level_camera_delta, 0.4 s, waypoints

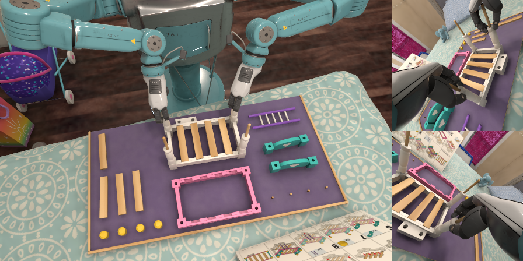R -125 712 421, 0 100 0, 0 0 -100, 15, tips 14 32 123, 24 61 125, 5 64 125. L 106 712 458, 0 100 -1, 35 1 94, 16, tips 15 -32 124, 24 -64 125, 6 -64 125. Base. Camera 876, -3 89 45, 100 3 0

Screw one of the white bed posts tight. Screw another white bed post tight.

R499500500500501500509t500494500i500507500m500506500 L500499500500501500510t500507500i500494500m500494500
